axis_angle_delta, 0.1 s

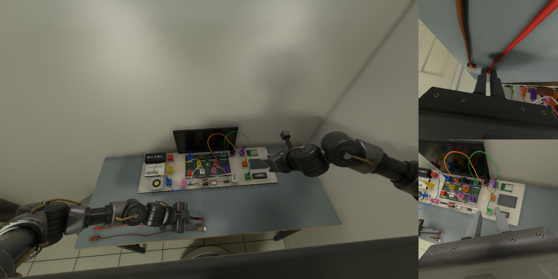R 467 -267 234, 54 25 -81, 41 -91 0, 29. L 315 23 17, -2 -79 -62, 100 -1 -1, 10. Base. Head -5 52. Camera 125 -6 827, 61 -5 -79, -9 -100 0

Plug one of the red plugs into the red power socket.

right position: 0.0 0.0 0.0
left position: 0.1 0.0 2.3; gripper: 0.0
base: 0.0 0.0 0.0
